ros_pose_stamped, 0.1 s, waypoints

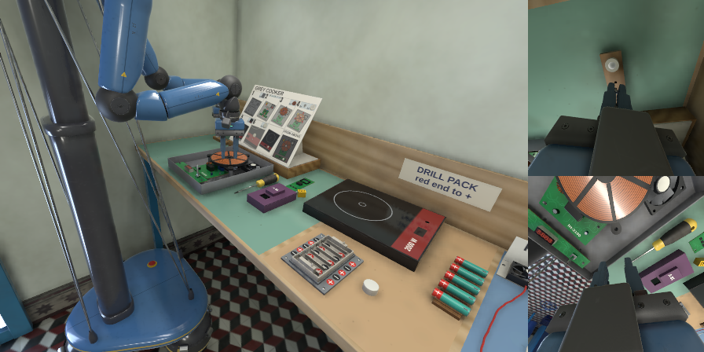R 292 -245 973, 0 -1 -100, 86 -50 0, 31. L 549 209 913, 1 1 -100, 94 -34 0, 7. Base. Camera -184 -947 1295, 61 66 -43, 75 -65 7
right_pose: {position: {x: 0.2921, y: -0.2447, z: 0.9726}, orientation: {x: 0.867, y: 0.499, z: -0.002, w: 0.002}}
right_gripper: {position: 0.0313}
left_pose: {position: {x: 0.5492, y: 0.2095, z: 0.9133}, orientation: {x: -0.818, y: -0.575, z: -0.004, w: 0.001}}
left_gripper: {position: 0.0071}
base: {forward: 0.0000, left: 0.0000, turn_left: 0.000}

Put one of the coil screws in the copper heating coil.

right_pose: {position: {x: 0.2921, y: -0.2447, z: 0.9724}, orientation: {x: 0.869, y: 0.495, z: 0.003, w: 0.000}}
right_gripper: {position: 0.0323}
left_pose: {position: {x: 0.5203, y: 0.2090, z: 0.9654}, orientation: {x: -0.818, y: -0.575, z: -0.003, w: 0.002}}
left_gripper: {position: 0.0003}
base: {forward: 0.0008, left: 0.0007, turn_left: 0.000}
